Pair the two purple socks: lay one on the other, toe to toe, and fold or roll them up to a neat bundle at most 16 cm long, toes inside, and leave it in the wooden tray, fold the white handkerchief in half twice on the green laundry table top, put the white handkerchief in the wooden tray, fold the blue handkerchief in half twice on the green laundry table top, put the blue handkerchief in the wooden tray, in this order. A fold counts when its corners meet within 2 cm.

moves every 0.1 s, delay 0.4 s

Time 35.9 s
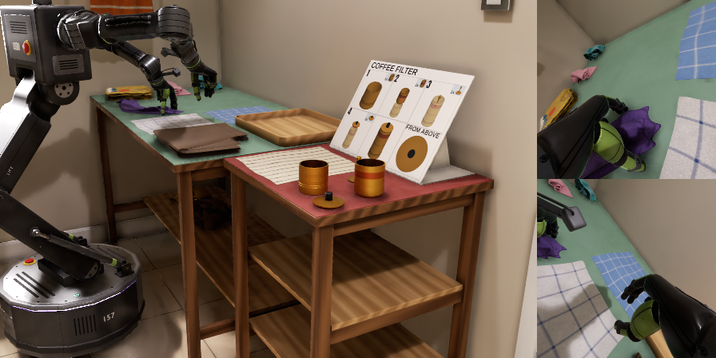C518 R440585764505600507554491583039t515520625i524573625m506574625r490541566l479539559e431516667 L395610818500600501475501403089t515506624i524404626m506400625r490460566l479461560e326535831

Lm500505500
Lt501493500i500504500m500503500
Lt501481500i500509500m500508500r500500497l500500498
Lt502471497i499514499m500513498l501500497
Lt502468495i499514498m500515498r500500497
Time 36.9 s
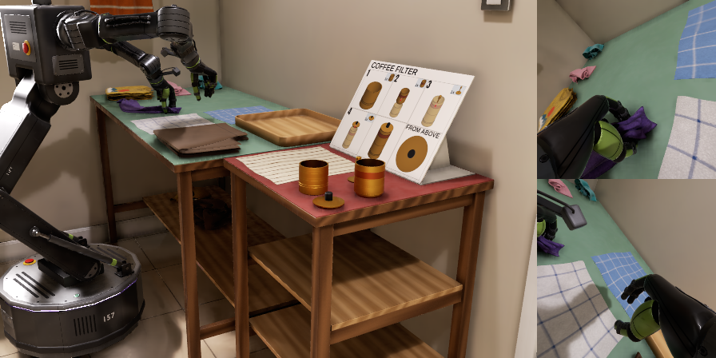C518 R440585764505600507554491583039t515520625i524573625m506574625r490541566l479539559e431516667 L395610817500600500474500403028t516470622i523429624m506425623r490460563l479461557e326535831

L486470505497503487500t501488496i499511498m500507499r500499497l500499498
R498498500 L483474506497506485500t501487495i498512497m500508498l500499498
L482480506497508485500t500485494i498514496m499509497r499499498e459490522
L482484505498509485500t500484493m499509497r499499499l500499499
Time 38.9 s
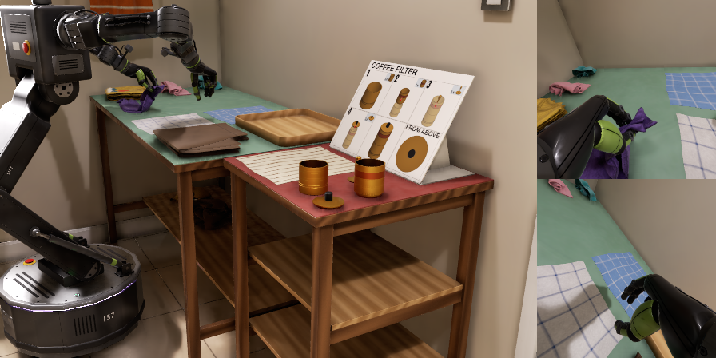C518 R440585764505600507554491583039t515520625i524573625m506574625r490541566l479539559e431516667 L379590823548586483450511414003t519460622i523441626m506442624r490457556l478458551e281531849

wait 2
L494503502502504493500
L488507504503507487500
L485510504503509485500
L485509504503509484500
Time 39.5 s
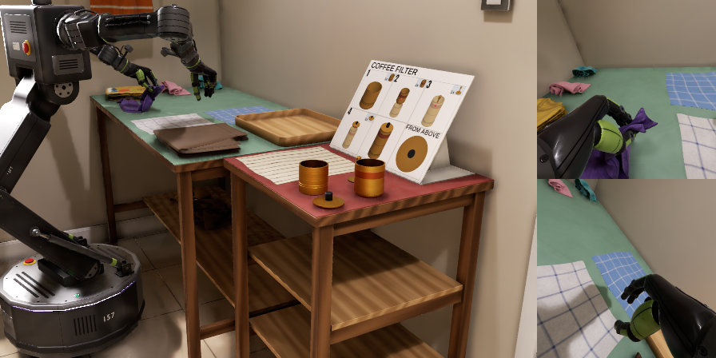C518 R440585764505600507554491583039t515520625i524573625m506574625r490541566l479539559e431516667 L379590823548586483450511414003t519460622i524441626m507443624r490457556l478458551e281531849

L485510505502509484500
L485511505502508485500e468519489
L483513505502507486500
L482514505501505487500
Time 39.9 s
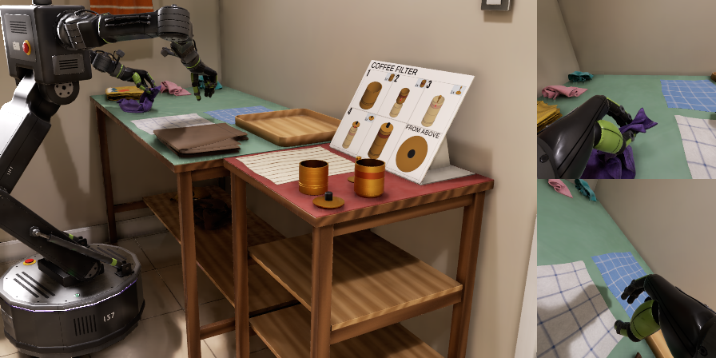C518 R440585764505600507554491583039t515520625i524573625m506574625r490541566l479539559e431516667 L376593824559579481445522419003t520460622i524441626m507443624r490457556l478458551e270537847

L481516505499503490500e475522483
L483514505499501493500t498478490i497517493e479519484
L490508503499500496500t497489496i498508497m499501498r500501502l500501501e488511491
L497502500t495512501i499490499m499486501r500503504l501502505
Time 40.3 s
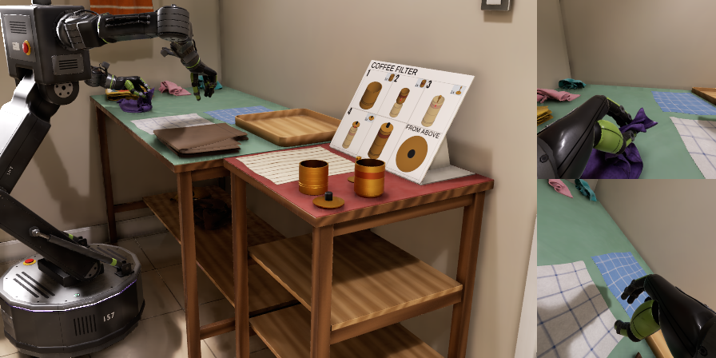C518 R440585764505600507554491583039t515520625i524573625m506574625r490541566l479539559e431516667 L369598826573563475443538427003t520460622i524441626m507443624r490457556l478458551e253548841

Lt494527502i499480499m499479501r500503510l501502506
Lt496530501i500479499m500477501
Lt498519501i500485500m500487501
Lt500507500i500494500m500495500l500500502
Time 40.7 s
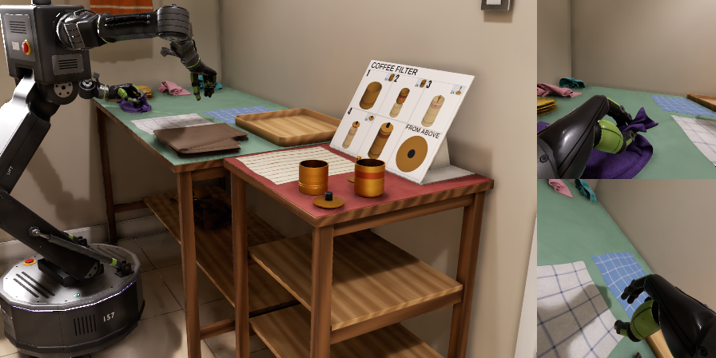C518 R440585764505600507554491583039t515520625i524573625m506574625r490541566l479539559e431516667 L364603828578556473445542428005t520460622i524440626m506441624r490458557l478459551e247553837

hold
Ll500500502
hold
L499498500501501501500t500505500i500495500m500495500l500501501
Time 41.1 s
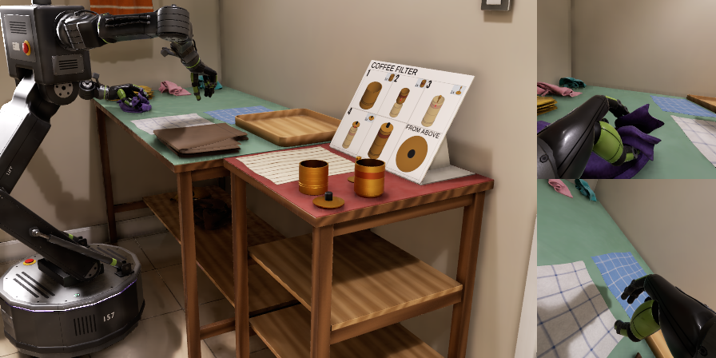C518 R440585764505600507554491583039t515520625i524573625m506574625r490541566l479539559e431516667 L364603828578556473445542428057t515489624i523418625m506417625r490460566l479460557e247553837

L498492501504502506500t500517500i500483500m500483500
L496485502507504512500t500520499i500478499m500478500
L495482501508506514500t500516498
L495483502508507515500
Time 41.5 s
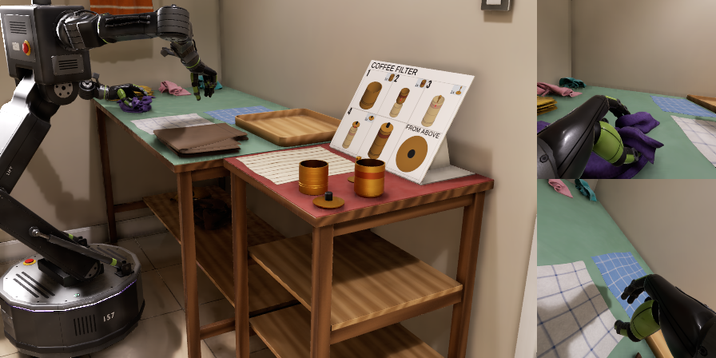C518 R440585764505600507554491583039t515520625i524573625m506574625r490541566l479539559e431516667 L364603828578556473445542428057t515490624i523417625m506417625r490460566l479460559e247553837

L493485506508506515500
L490487512509506515500
L487491521508506514500
L483494531508506514500
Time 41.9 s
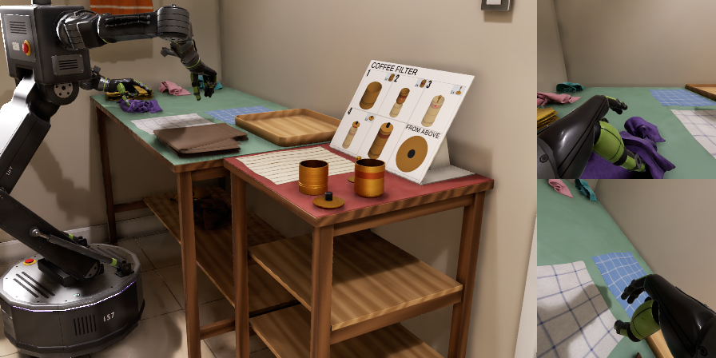C518 R440585764505600507554491583039t515520625i524573625m506574625r490541566l479539559e431516667 L362598829566571474434538436096t515511623i524394624m506395625r490460566l478461560e247541841

L482495535508506514500
L483495534508505514500e509458502
L486496528507504511500
L489497522505503509500e509474500
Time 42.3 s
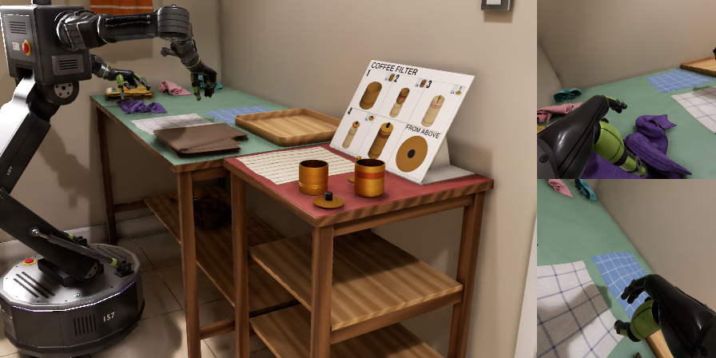C518 R440585764505600507554491583039t515520625i524573625m506574625r490541566l479539559e431516667 L357594836546586479421530447096t515512623i524394624m506394625r490460566l478461560e247525843

L490497519504503508500e504484499
L490497518504503508500e501493499
L488498520505503509500e499494499
L487497523506504509500e500494499
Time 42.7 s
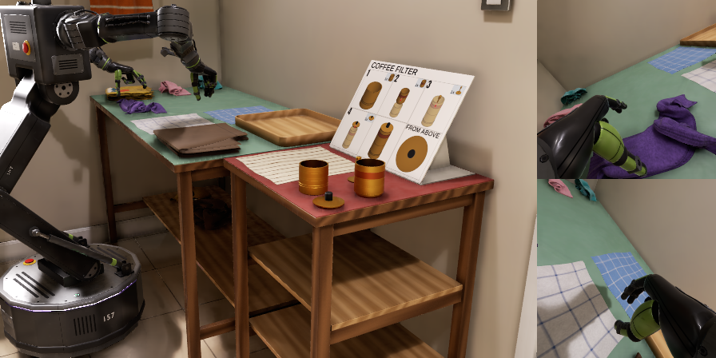C518 R440585764505600507554491583039t515520625i524573625m506574625r490541566l479539559e431516667 L350593849531594485413521455096t515512623i524394624m506394625r490460566l478461560e250513844

L486497526506505511500e502496500
L484497530507506513500e501503501
L485498527506505511500e499506501
L490498515504503506500e500506501
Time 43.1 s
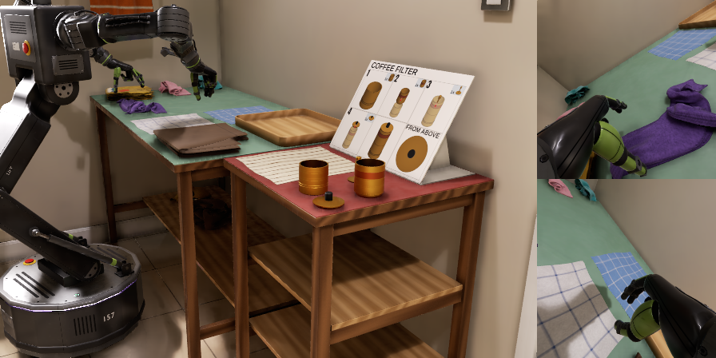C518 R440584764505600507554491583039t515520625i524573625m506574625r490541566l479539559e431516667 L345593858518598490410513459096t515512623i524394624m506394625r490460566l478461560e251508843

L497498504
hold
hold
hold
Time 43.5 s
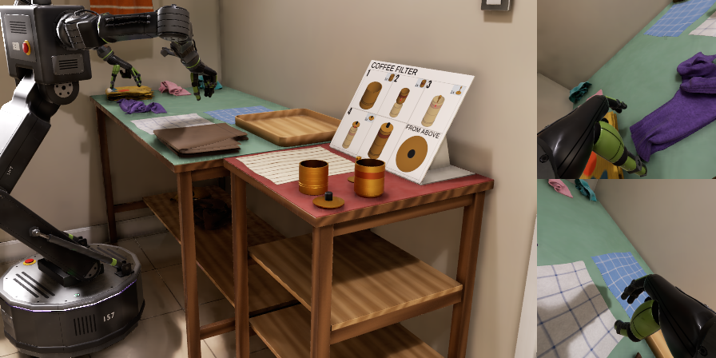C518 R440585764505600507554491583039t515520625i524573625m506574625r490541566l479539559e431516667 L339592871502600499406501467096t515512623i524394624m506394625r490460566l478461560e251509843

hold
L500499498
hold
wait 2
R483503513499504502500
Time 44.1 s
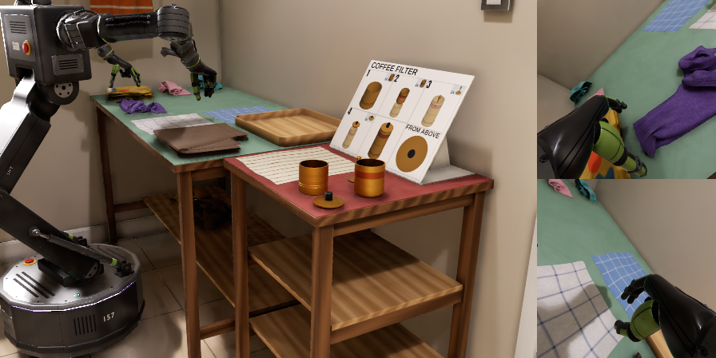C518 R440585764505600507554491583039t515520625i524573625m506574625r490541566l479539559e431516667 L338592872500600500405500468096t515512623i524394624m506394625r490460566l478461560e251509843

R466507527497507503500
R459508534497508503500
R460507534497508503500e508497561
R460507532497508503500e503498562
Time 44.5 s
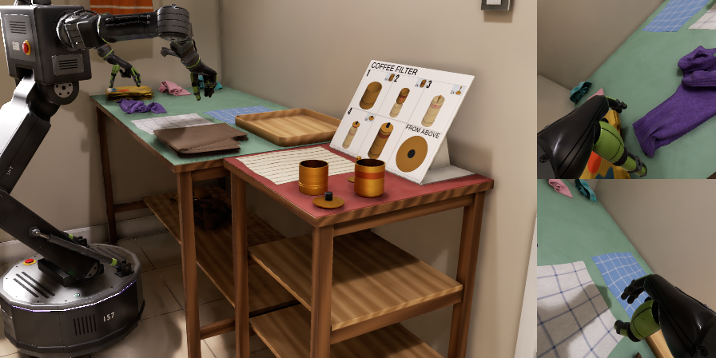C518 R437585766504600506557493582039t515520625i524573625m506574625r490541566l479539559e432516670 L338592872500600501405500468096t515512623i524394624m506394625r490460566l478461560e251509844

R461508531496508503500e498500563
R461508531496508503500e493503562
R461507531497507503500e488505559
R460508531497507503500e484508556 L500499499
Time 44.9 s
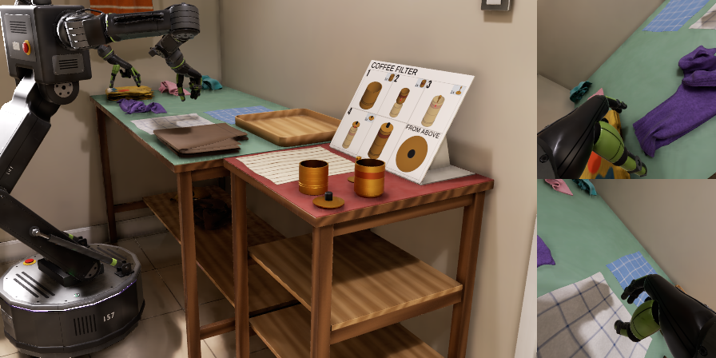C518 R422588780500600502565499576039t515520625i524573625m506574625r490541566l479539559e436515690 L338592872500600500405500468096t515512623i524394624m506394625r490460566l478461560e251509844

R461508531497508503500e478510556
R461507532497508503500e476511551
R462508531497507503500e473512547
R469509525498506502500e476511537
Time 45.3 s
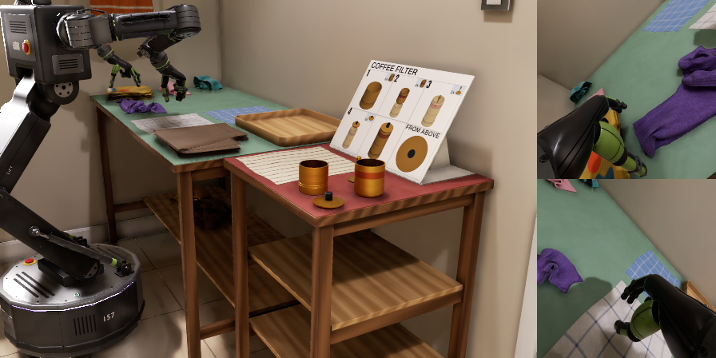C518 R404593794495600497573506568039t515520625i524573625m506574625r490541566l479539559e433516717 L338592872500600500405500468096t515512623i524394624m506394625r490460566l478461560e251509843

R476510518499505502500e479510528
R484514511e484512519
R490517506 Le503499501
R495514502500500500500
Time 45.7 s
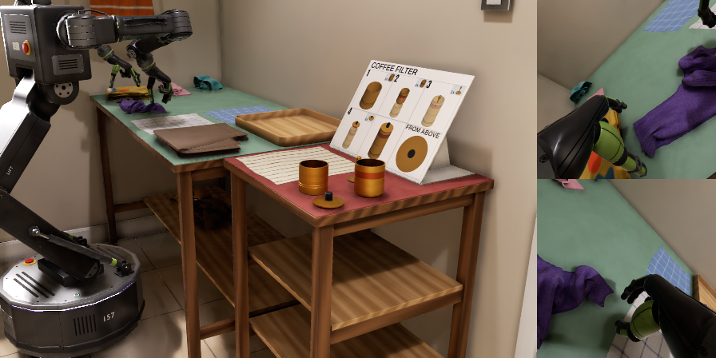C518 R388597808490599493580512558039t515520625i524573625m506574625r490541566l479539559e422521739 L338592872500600500405500468096t515512623i524394624m506394625r490460566l478461560e251509843

R499511500
R500510499
R501507499501499500500
R507504498501494500500
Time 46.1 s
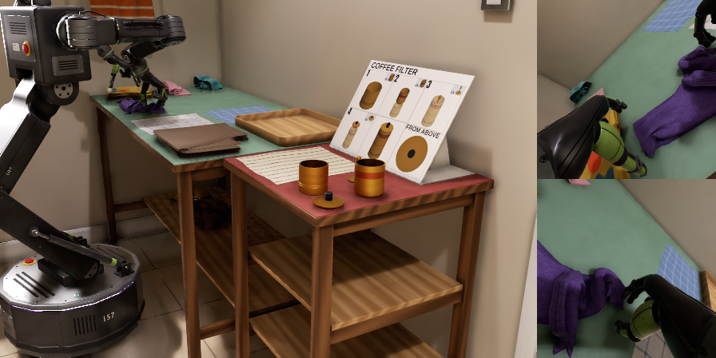C518 R381604813488599492582514555039t515520625i524573625m506574625r490541566l479539559e415526749 L338591872500600500405500468096t515512623i524394624m506394625r490460566l478461560e251509843

R513501497500488500500
R517500496500485500500
R517500496500485500500
R517500496500485500500i499502501
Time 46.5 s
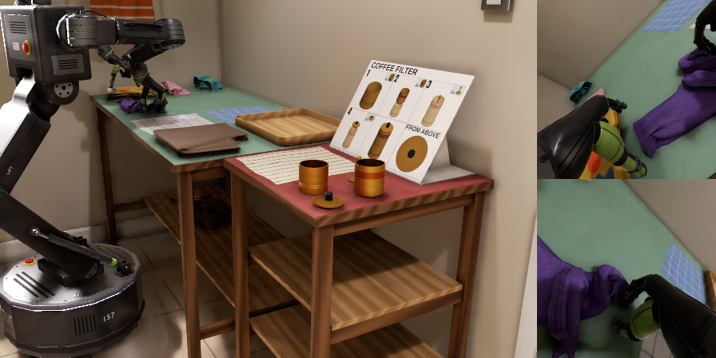C518 R381607813488599492581514557038t515520625i524573625m506574625r490541566l479539559e414529749 L338592872500600500405500468096t515512623i524394624m506394625r490460566l478461560e251509843

R516500496500485500500
R516500495500486500500
R516500495500486501500i500503501
R516500494500486501500e510494484
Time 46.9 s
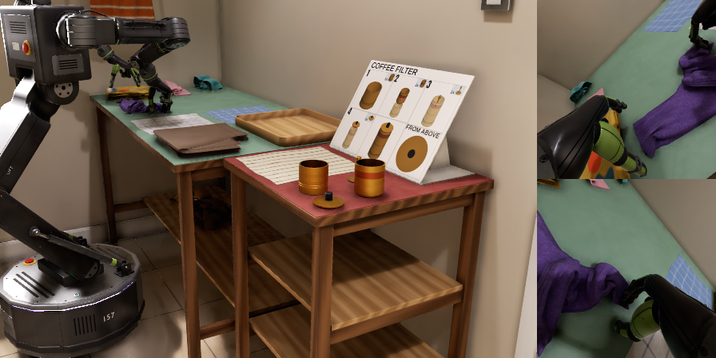C518 R388607812491599489567514573038t515520625i524572625m506574625r490541566l479539559e420527743 L338592872500600500405500468096t515512623i524394624m506394625r490460566l478461560e251509843

R516500493500486500500e508494486
R516500493500486500500e508495486
R515501494500488500500e506496488
R509501495500493500500i501502500
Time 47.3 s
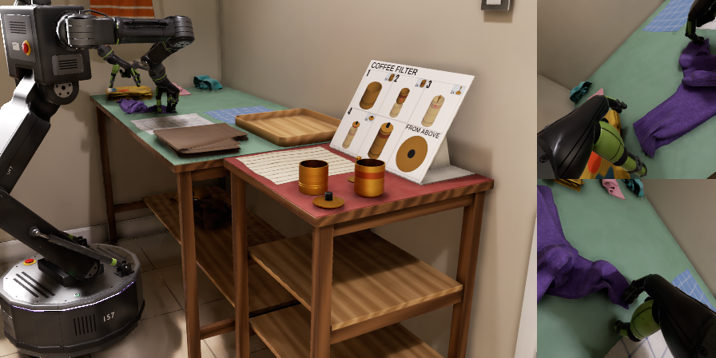C518 R396607810493599488546514587039t515520625i523573626m506574625r490541566l479539559e425525734 L338592872500600500405500468096t515512623i524394624m506394625r490460566l478461560e251509843

hold
hold
Ri500501500
R500499498
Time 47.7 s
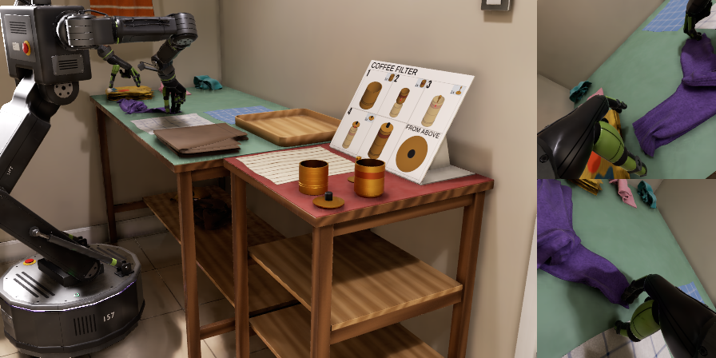C518 R402607808496599487532514594039t515520625i523574626m506574625r490541566l479539559e428523730 L338592872500600500405500468096t515512623i524394624m506394625r490460566l478461560e251509843

R501492498
R502484497
R503479496 L501498496500501500500e499504500
R504480492500499500500i500499500 L502499492500502500500t500489501i500505501m500506500e498506500
R510482486502499500500 L503500484500505500500t500483501i500512501m500512500e497507500
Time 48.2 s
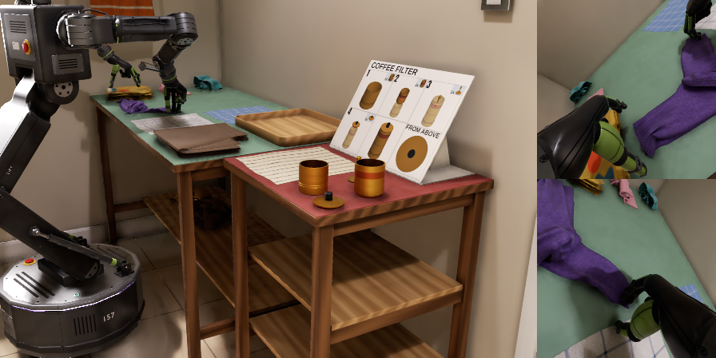C518 R402607808496599487531513594039t515520625i524574626m506574625r490541566l479539559e428523729 L338592872500600500405500468096t515512623i524394624m506394625r490460566l478461560e251509844

R517485479503499499500 L506499475500509500500t500485501i500513501m500512500e496508500
R524488470504499499500 L509500465500513500500t500494500i500511500m500512500e498512501
R528487465504499499500 L511500457500516500500t500497500i500499500m500501500e497515501
R530487462505498499500 L511500454500517500500t500489500i500502500m500503500r500500499l501500499e501517502
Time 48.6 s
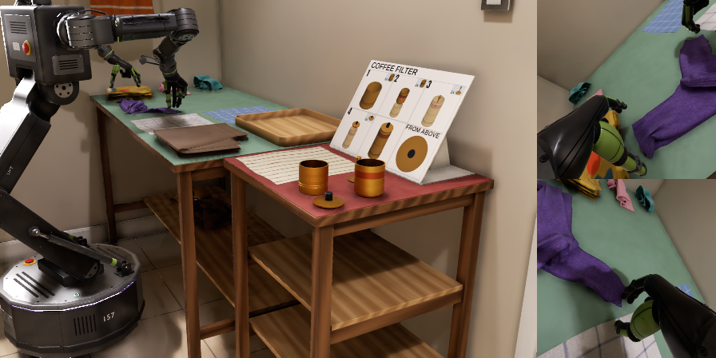C518 R404600806496599487530514594040t515520625i524575626m506574625r490541566l479539559e430519726 L338592871500600500405500470096t515509624i523396625m506396625r490460566l478461560e250510843

R530487462505498499500 L511501454500517500500t500496500i500504500m500505500r500499500l501500500e506511503
R530488462505498499500 L511501454500517500500i500504500m500505500
R530487462505498499500e496497448 L512500454500517500500t500503500i500504500m500503500
R531487462505499499500e492496448 L512500454500517500500
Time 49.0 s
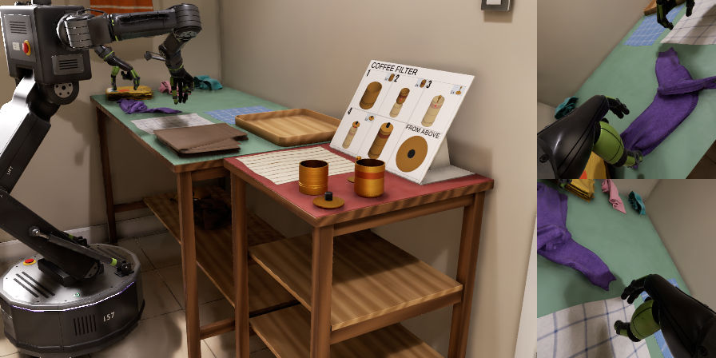C518 R413594795498600493529508595039t515520625i524574626m506574625r490541566l479539559e434515709 L342592857500600500401500487071t515495624i523409626m506410625r490460566l478461560e249515844

R531487462505499499500 L512501454500518500500
R529488463505498499500 L511501455500517500500e525497506
R527488465504498498500e485512455 L510501457500516500500e525496506
R517492479 L506500473499510500500
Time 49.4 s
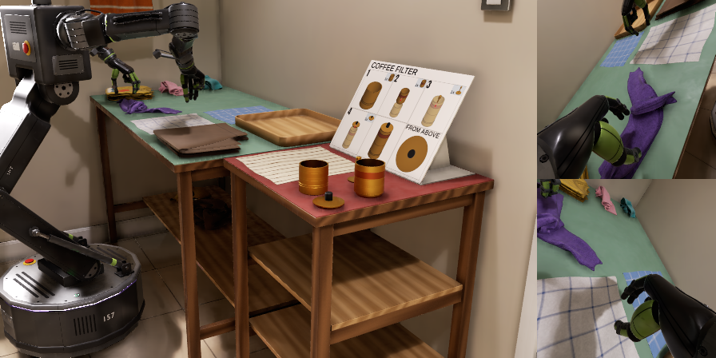C518 R428588777500600501526499597039t515520625i524574626m506574625r490541566l479539559e434514679 L348593835500600500401500516063t515491624i523413626m506414625r490459566l479461560e255517846

R506498492500500500500 L501500491
R500498501
hold
hold
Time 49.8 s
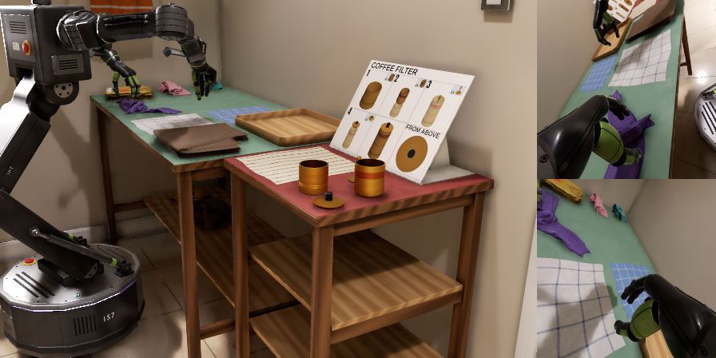C518 R440583763502600508524491597039t515520625i524574626m506574625r490541566l479539559e429517663 L352593818500600501408500538063t515492624i523414626m506414625r490459566l479461560e263517848

hold
L502510496501501500500
L504521493501502500500
L504524494500503500500
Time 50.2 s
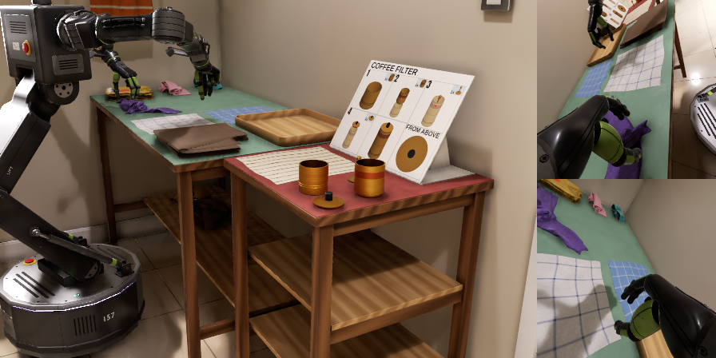C518 R441583761502600508524492597039t515520625i524574626m506574625r490541566l479539559e428518661 L352594816500600500409500541063t515492624i523414626m506414625r490459566l479461560e264517848

L502520496
L500515497
L499512499
L499512500
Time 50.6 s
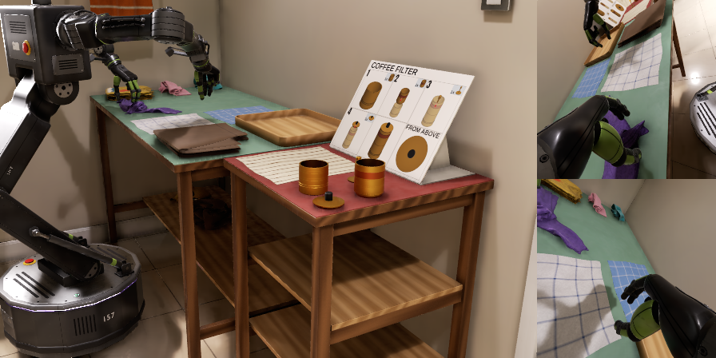C518 R441583761502600508524491597039t515520625i524574626m506574625r490541566l479539559e428518661 L354598814500600501409499542063t515492624i523414626m506414625r490459566l479461560e267519848

L500511499
L499506499
L499501500
hold
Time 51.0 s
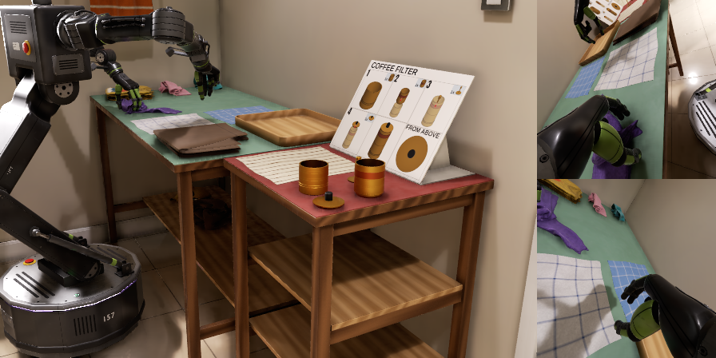C518 R441583761502600508524492597039t515520625i524574626m506574625r490541566l479539559e428518661 L354606813500600500410499544063t515492624i523414626m506414625r490459566l479461560e270523849

Lt500494500i500505500m500506500
Lt500488500i500511500m500512500
Lt500488500i500511500m500512500
Lt500490500i500512500m500512500
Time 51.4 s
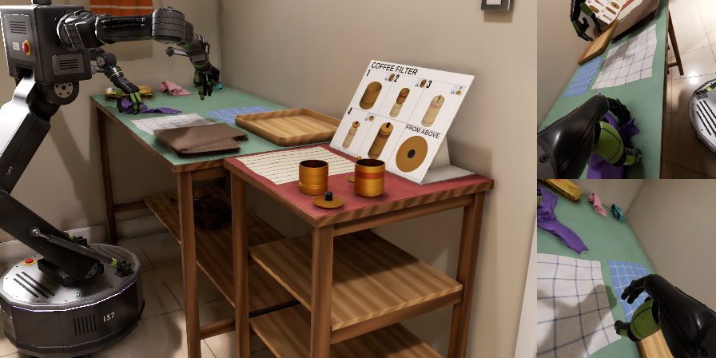C518 R441583761502600508524491597039t515520625i524574626m506574625r490541566l479539559e428518661 L354609813500600500410500544062t515492624i523414626m506414625r490459566l479461560e271525849

Lt500491500i500513500m500512500
Lt500491500i500513500m500505500
Lt500495500i500508499m500505500
Lt500496500i500505499
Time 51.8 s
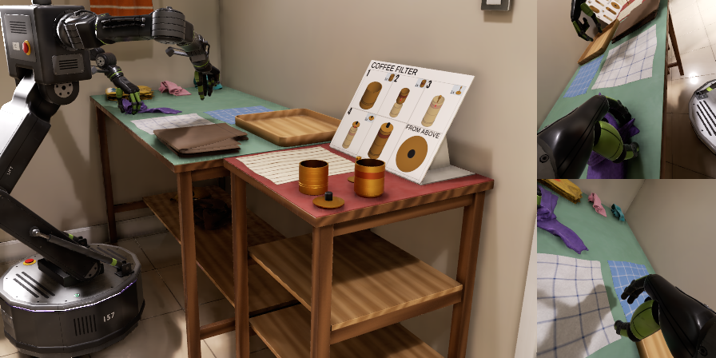C518 R441583761502600508524492597039t515520625i524574626m506574625r490541566l479539559e428518661 L355609813500600500410500544038t515479624i524425626m506428625r490459566l479461560e271525849

Lt500498499i500504499m500502499
Lt501488496i499508498m500506497r500500498l500499498
Lt502478492i498512496m500510495r500500497l500500497
Lt502476491i498512496m500511496r500500497
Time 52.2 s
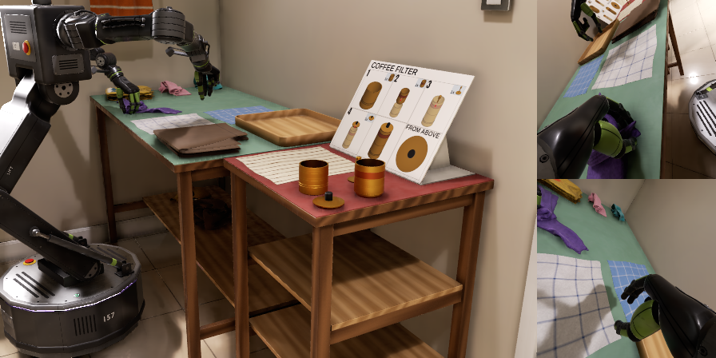C518 R441583761502600508524492597039t515520625i524574626m506574625r490541566l479539559e428518661 L354609813500600500410500543020t515471624i524437625m506436625r490459566l479461560e271525849

L500497500r500500497l501500498
L502487500500497500500i499509497m499507498r500500497l501499498e502493500
L505476500500494500500t502484493i498511496m499508497r500500497l501499498e499487500
L508471500500491499500t502483493i498512496m499508497r500500497l500500498
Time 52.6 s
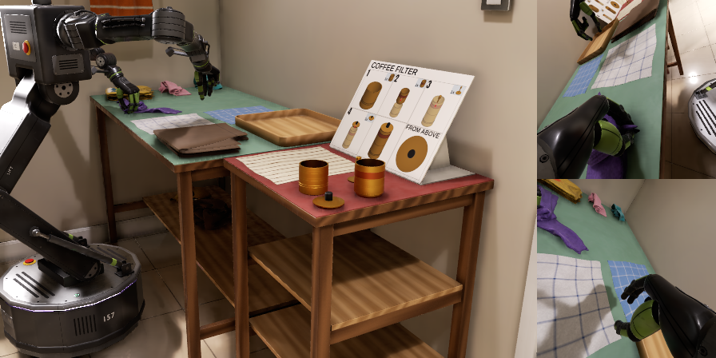C518 R441583761502600508524492597039t515520625i524574626m506574625r490541566l479539559e428518661 L354609813500600500410500544000t516459621i523444623m506443622r490459564l479461557e271525849

L510471500500489499500m500508497l500500498
L512473500500486500500t502482492i498512495m500509496r500499497l500500498
L514476500500484500500t502481492i497513495l500499498
L515479500500483500500
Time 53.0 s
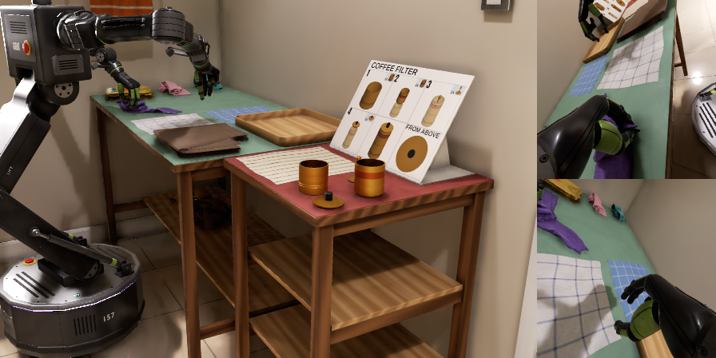C518 R441583761502600508524492597039t515520625i524574626m506574625r490541566l479539559e428518661 L357601814500600500407500536000t516458621i523444624m505445623r490459560l479460554e271521849

L515481500500482500500r499499499
L515483500500482500500t503480491i498514495m499510496r499499499l500499499
L515485501500482499500
L515487501500482499500m500510495r500499499
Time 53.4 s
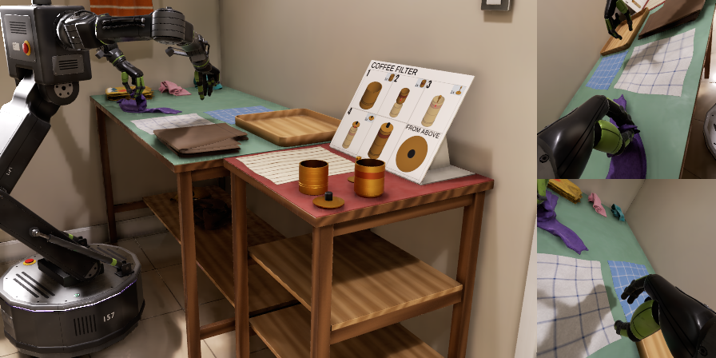C518 R441583761502600508524492597039t515520625i524574626m506574625r490541566l479539559e428518661 L363591814500600500401500514000t515458622i522445625m506445623r491459557l479459552e273519849

L515489501500482500500t503478490i498514494m500510495e524496498
L515492501500482500500e524496498
L515494501501482499500e525498497
L515496501501482499500
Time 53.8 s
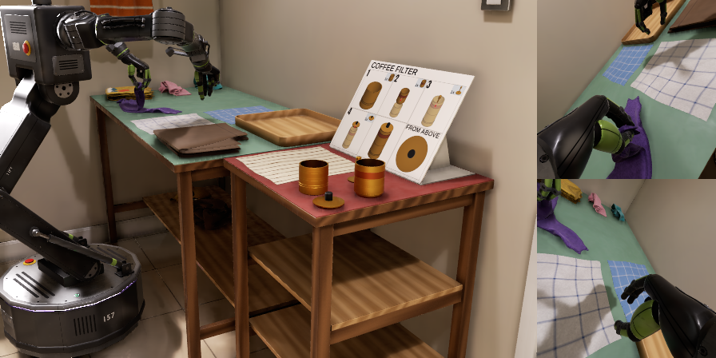C518 R441583761502600508524492597039t515520625i524574626m506574625r490541566l479539559e428518661 L369585814500600500401500490000t515459622i523446625m505446624r490458556l478458551e278519849

L516497502500482500500
L515498502500482500500
L515497502500483500500
L515498502500483500500
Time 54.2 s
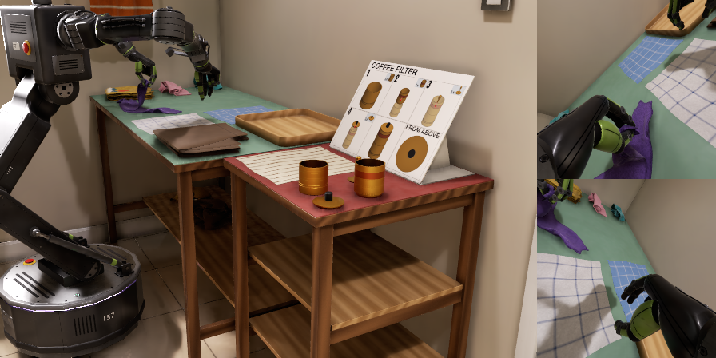C518 R441583761502600508524492597039t515520625i524574626m506574625r490541566l479539559e428518661 L376582815500600500407500463000t515458622i525447625m505447624r490457556l478458551e288517848

L514498502500482500500
L515498501500482499500m501511495e527499489
L514498501501484499500
L508498501501490500500
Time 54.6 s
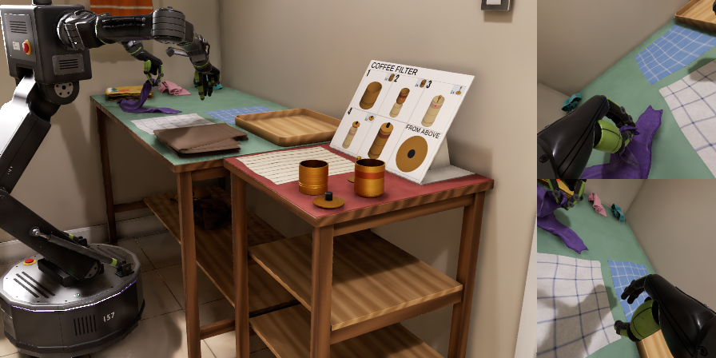C518 R442583761502600508524492597039t515520625i524574626m506574625r490541566l479539559e428517661 L384582816500600500422500437000t515458622i525447625m505446624r490457556l478458551e303518845

Lt503478490i496514495
hold
Lt503477490
Lt503476489m498512494
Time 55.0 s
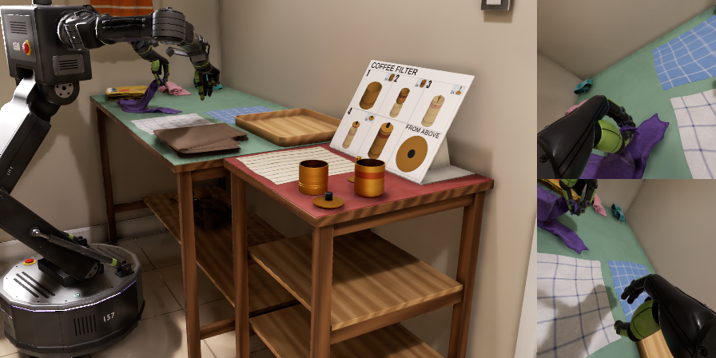C518 R442583761502600508524492597039t515520625i524574626m506574625r490541566l479539559e428518661 L390581816500600500437500422000t515458622i525447625m507446624r490457556l478458551e311518841

Li494513494
L499499500i494514494
L498499501
Li497516493
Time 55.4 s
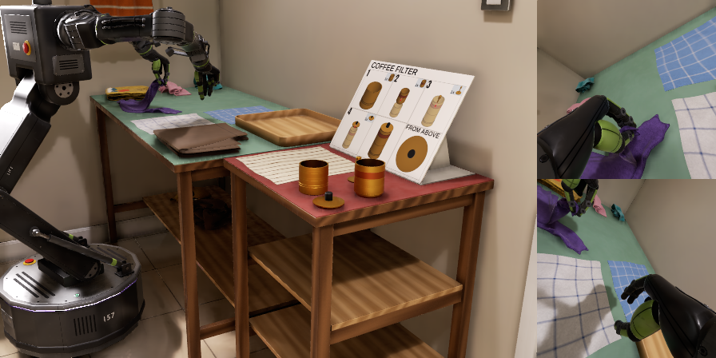C518 R441583761502600508524491597039t515520625i524574626m506574625r490541566l479539559e428518661 L390581816500600500438500421000t516459623i526448625m508447625r490457556l478458551e312518841

Lt503475489
L499499500
Lm496512493
Lm496513493
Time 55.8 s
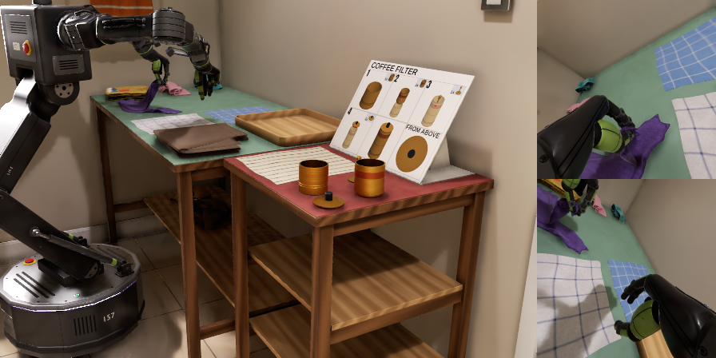C518 R442583761502600508524491597039t515520625i524574626m506574625r490541566l479539559e428518661 L390581817500600500438500421000t516459623i523447626m508447625r490457556l478458551e312518841

L504506498500495500500i494515494
L513519496500488500500
L519528494500484500500
L520529494500483499500i497515493
